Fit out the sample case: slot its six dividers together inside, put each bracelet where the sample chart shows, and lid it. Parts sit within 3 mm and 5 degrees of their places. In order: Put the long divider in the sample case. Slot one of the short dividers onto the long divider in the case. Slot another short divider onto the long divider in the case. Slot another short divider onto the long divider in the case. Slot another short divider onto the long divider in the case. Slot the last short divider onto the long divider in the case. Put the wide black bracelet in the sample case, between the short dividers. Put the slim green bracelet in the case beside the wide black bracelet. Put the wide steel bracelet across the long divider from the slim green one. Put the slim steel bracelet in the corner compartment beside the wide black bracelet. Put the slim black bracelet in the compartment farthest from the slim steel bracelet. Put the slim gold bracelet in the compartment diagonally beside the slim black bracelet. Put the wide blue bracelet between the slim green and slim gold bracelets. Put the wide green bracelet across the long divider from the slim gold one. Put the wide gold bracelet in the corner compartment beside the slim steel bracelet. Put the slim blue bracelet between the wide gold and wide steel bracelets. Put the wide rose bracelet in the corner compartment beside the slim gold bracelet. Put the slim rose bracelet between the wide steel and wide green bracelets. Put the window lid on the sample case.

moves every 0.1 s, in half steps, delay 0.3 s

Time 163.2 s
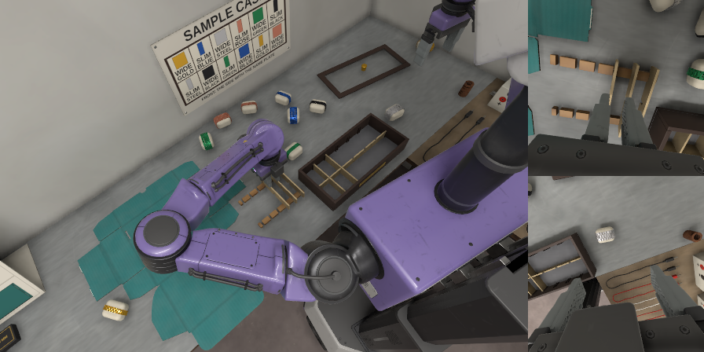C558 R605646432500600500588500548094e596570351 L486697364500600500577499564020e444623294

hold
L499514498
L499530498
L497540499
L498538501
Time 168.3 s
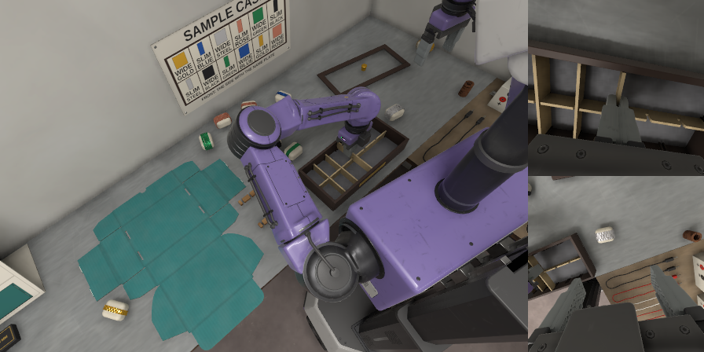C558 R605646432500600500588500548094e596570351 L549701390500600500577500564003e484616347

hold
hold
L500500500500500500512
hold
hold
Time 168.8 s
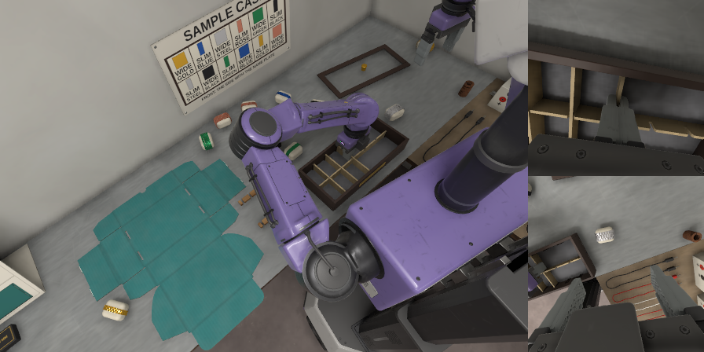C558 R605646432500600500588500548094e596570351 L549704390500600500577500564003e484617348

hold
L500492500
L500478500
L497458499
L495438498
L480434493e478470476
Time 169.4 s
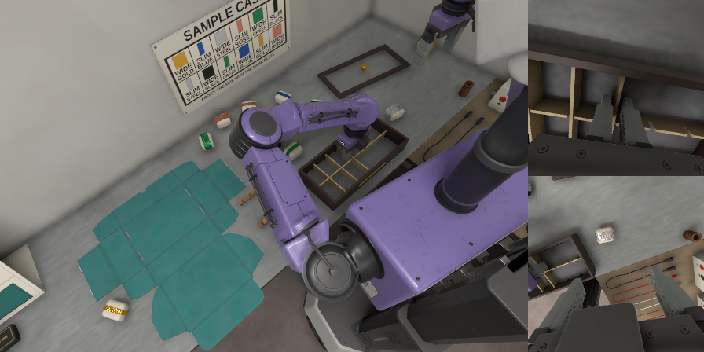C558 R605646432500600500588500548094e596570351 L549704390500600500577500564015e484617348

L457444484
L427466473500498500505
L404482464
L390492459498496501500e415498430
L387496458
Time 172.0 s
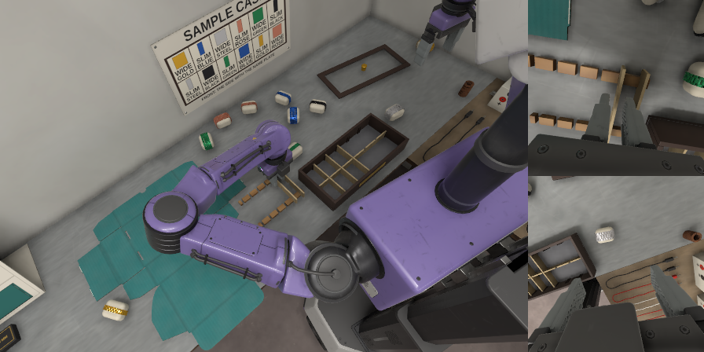C558 R605646432500600500588500548094e596570351 L491704369500600500577500564020e446621304

hold
L500500500500500500480
L500500500
hold
hold
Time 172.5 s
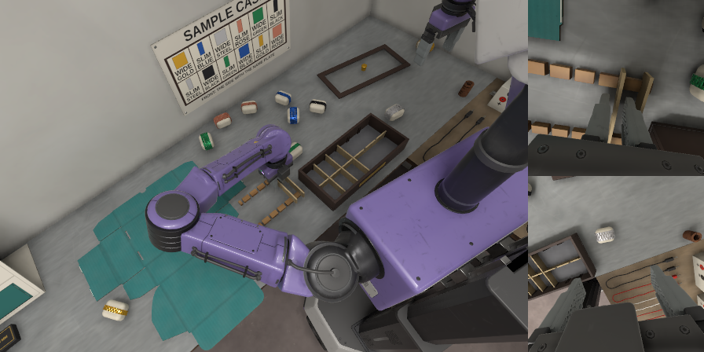C558 R605646432500600500588500548094e596570351 L491706369500600500577500564005e446622305

L500498500
L500484500e497500493
L500462500
L503428501
L512402504
L543402517
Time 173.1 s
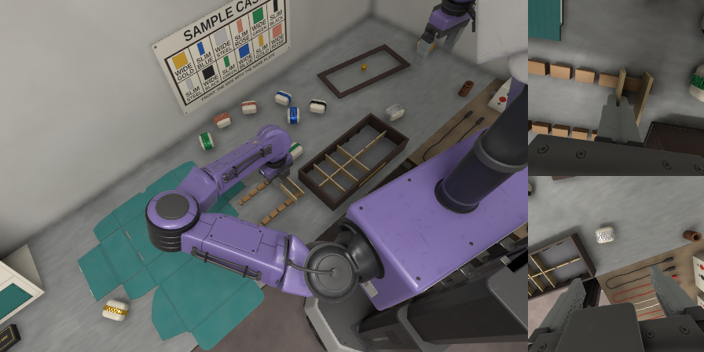C558 R605646432500600500588500548094e596570351 L491705369500600500577500564003e446622304

L579422531e535452557
L608456546497500499500
L621480551497500497500
L624494553
L626498552499500496500e575488599
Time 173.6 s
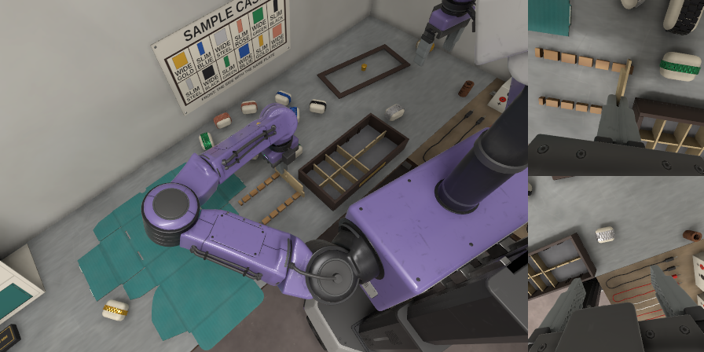C558 R605646431500600500588500548094e596570351 L497687372499600500577500564003e449613306

L626500552e580498595
L626500552499500496500
L626500552499500496500
L626502552499500496500
L623508551500500496500e600518568
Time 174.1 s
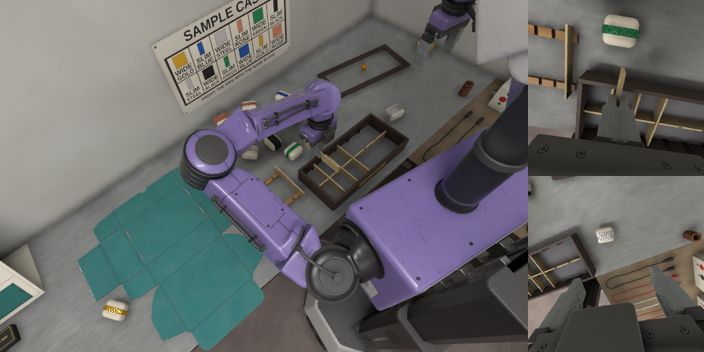C558 R605646432500600500588500548094e596570351 L528685385501600497577501564003e470608334

L615514547500500496500e594528560
L585524536
L554528524
L524522512
hold
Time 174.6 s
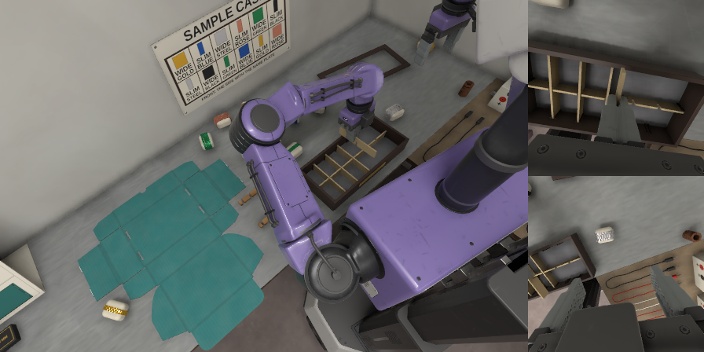C558 R606646432500600500588500548094e596570351 L555686396503600495577501564003e491611349

hold
hold
hold
L498506501
L498512501498500501500
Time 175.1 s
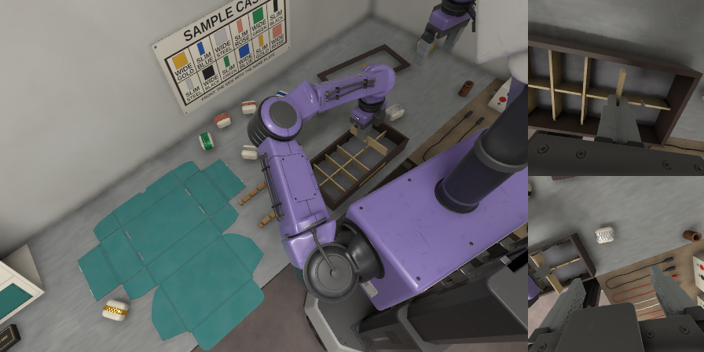C558 R605646432500600500588500548094e596570351 L560690398504600496577500564003e494613350

L498520501
L497522503
L498522501503500503500
L500522500508500503500
L501526497509500505500
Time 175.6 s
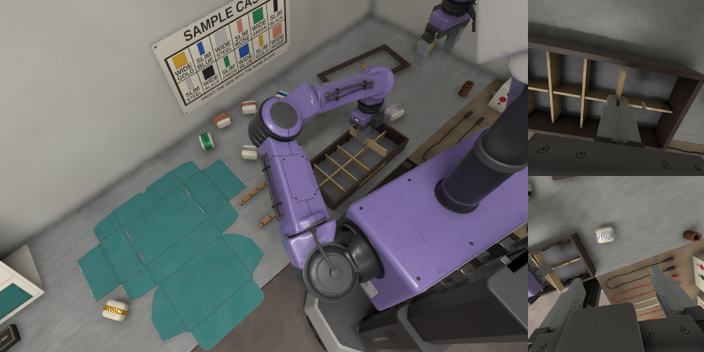C558 R605646432500600500588500548094e596570351 L560693398503600495577501564003e495614351

L500530500506500504500
L500532500503500503500
L500534500
L500534500
L499530498e500520506
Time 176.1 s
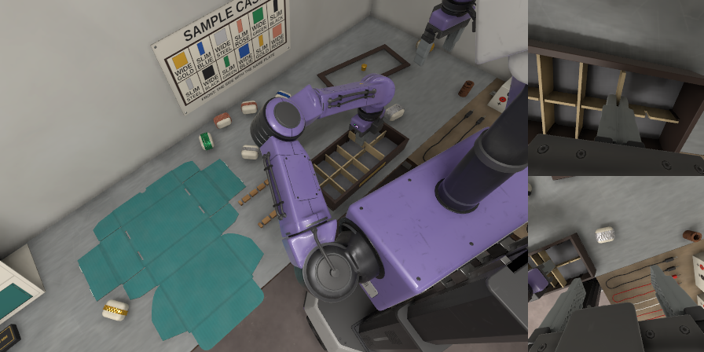C558 R606646432500600500588500548094e596570351 L560698398500600499577500564003e496615352

L500518500e497516503
hold
hold
hold
L500500500500500500512
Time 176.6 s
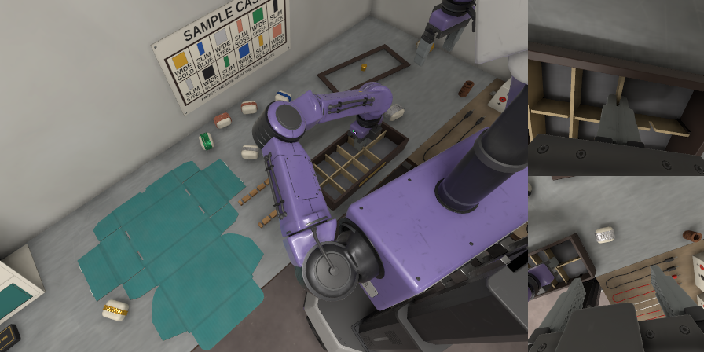C558 R606646432500600500588500548094e596570351 L560704398500600500577500564003e496619353

hold
hold
L500500500
R500502500500500500472 L500498500
R500510506500496500500 L500484500
R501524513500490500500 L498466501
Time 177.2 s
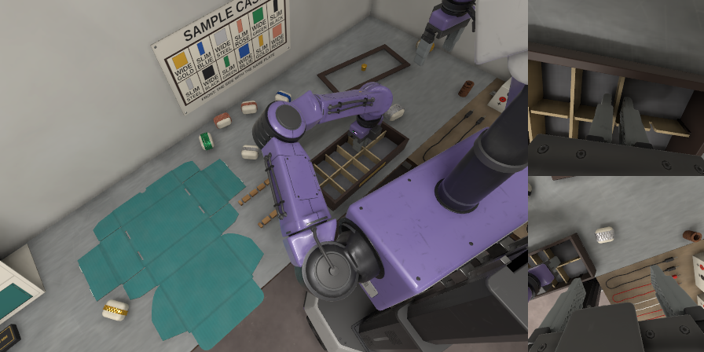C558 R605646432500600500588500548094e596570351 L560704398500600500577500564015e496619353

R500546528500478500500 L495444498
R501568540500470500500 L485434495
R502584549500464500500 L460440486
R501590553500462500500 L430456476500500500505e435472465
R501590551502460499500 L403478465e411482453
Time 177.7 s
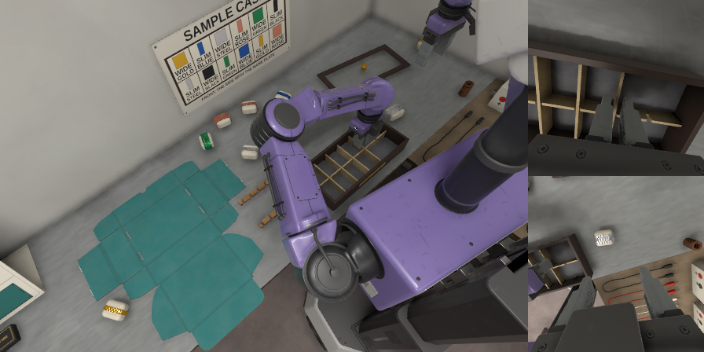C558 R606651435500600500583500555066e597570354 L559698398500600500577500564015e495616352

R500582549502462499500 L385490459e401490444
R500566539502470499500 L377498456e402492435
R499544526503480501500 L376498456e406498429
R499522513 L377500456498502501500e410504424
R500508504502496499500 L377502456e417506419
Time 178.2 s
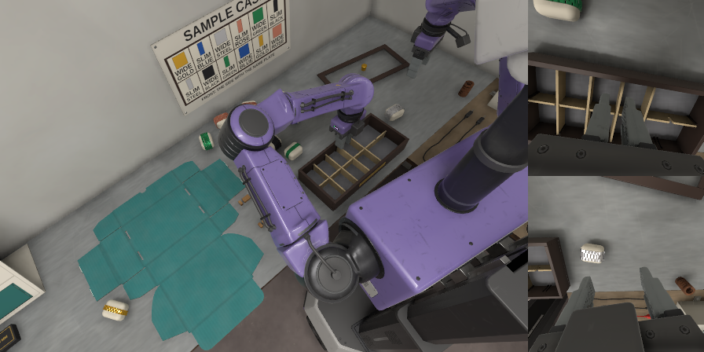C558 R606671446500600499564501577066e600575372 L541690392500600501577499564020e481609343

L377504454e424512416
L377508456e429518412
L385522459e438530417
L397538463e448536428
L430548474
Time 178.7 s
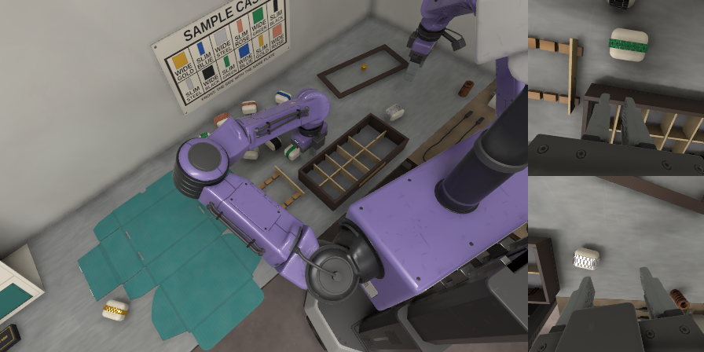C558 R606675449500600500559500581066e600577377 L513690382501600501578499563020e460610325

L460544486
L487530494
hold
hold
hold
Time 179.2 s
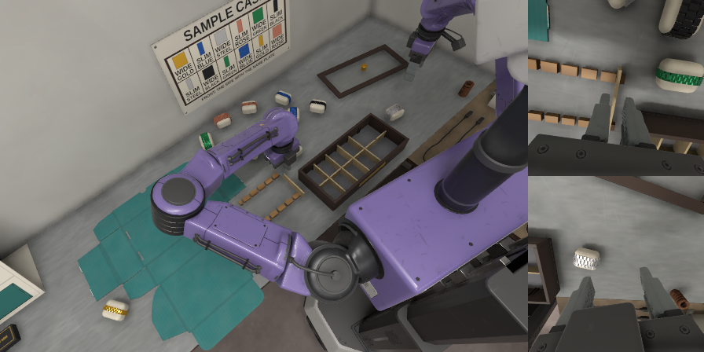C558 R606675449500600500559500581066e600577377 L496699375500600500578500563020e449617311

L503502497
L504508494
L506518493
L506526493
L505534496500498500500
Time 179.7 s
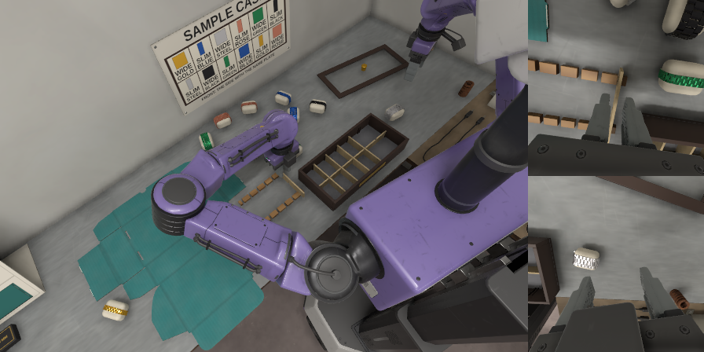C558 R606675449500600500559500581066e600577377 L496699375500600500578500563020e449617311

L502534499
L500524500
hold
hold
L500500500500500500480
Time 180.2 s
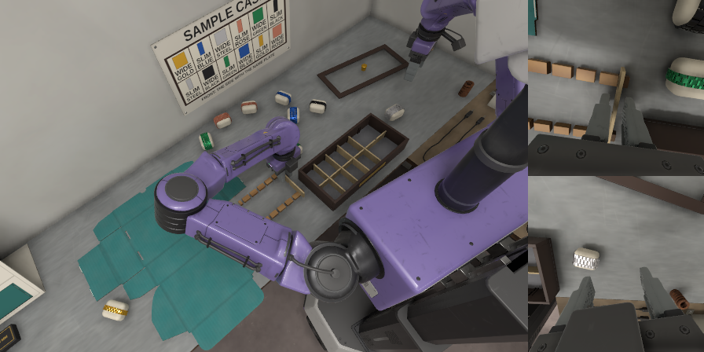C558 R606675449500600500559500581066e600577377 L497706374500600500577500564020e450620313

hold
hold
hold
L500498500
L500484500
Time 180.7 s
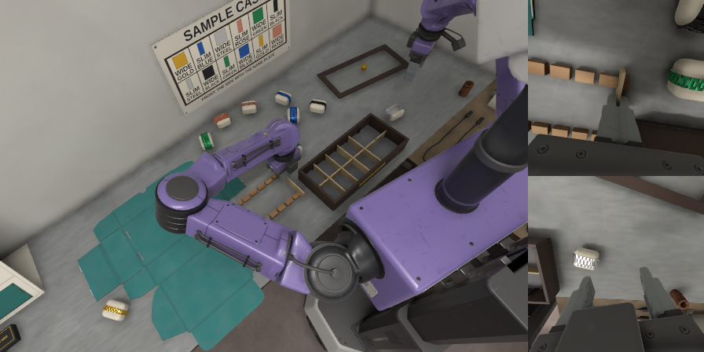C558 R606675449500600500559500581066e600577377 L497706374500600500577500564003e450620313

L500466500
L503434501e499474481
L508408503e506462483
L534404515e520456507
L565420528e538452541
L596450542497500499500e554460573
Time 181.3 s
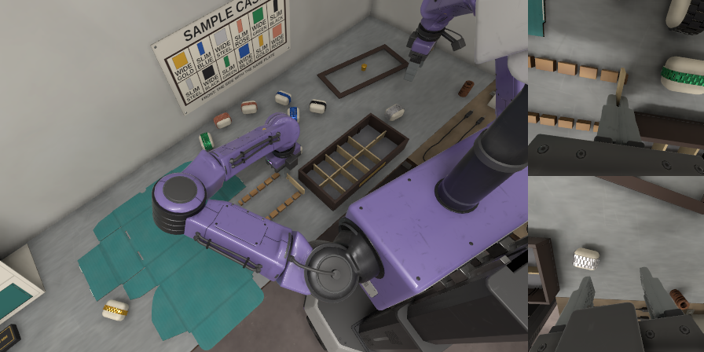C558 R606675449500600500559500581066e600577377 L497699374500600500577500564003e450617311

L610474550497500499500e565472589
L617490551497500497500e572484592
L617498551e578492590
L618500550499500496500e582498584
L618500550e586504578
